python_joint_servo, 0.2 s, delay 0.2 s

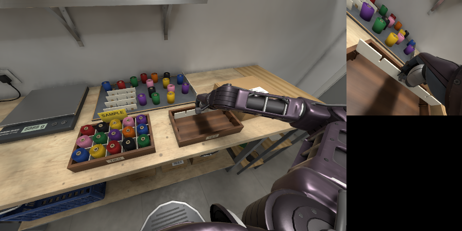R joints 85 74 -85 131 47 -71 66, 470 -247 81, 15 -4 -99, 99 -3 15, 0, tips 13 34 103, 20 43 105, 5 44 105, -9 36 47, -18 35 43. Torso joints 638. Base. Camera 127 -24 459, 66 -18 -73, -27 -96 0
arm.servo_j([1.478, 1.289, -1.490, 2.293, 0.815, -1.236, 1.148])
arm.gripper.move(0.000)
arm.move_thumb(0.013, 0.034, 0.103)
arm.move_index(0.020, 0.043, 0.105)
arm.move_middle(0.005, 0.044, 0.105)
arm.move_ring(-0.009, 0.036, 0.047)
arm.move_little(-0.018, 0.035, 0.043)
torso.move(0.638)
base.move(0.000, 0.000, 0.000)

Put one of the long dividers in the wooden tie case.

arm.servo_j([1.458, 1.273, -1.503, 2.297, 0.772, -1.250, 1.163])
arm.move_thumb(0.017, 0.062, 0.087)
arm.move_index(0.015, 0.028, 0.096)
arm.move_middle(0.004, 0.030, 0.096)
arm.move_little(-0.018, 0.034, 0.044)
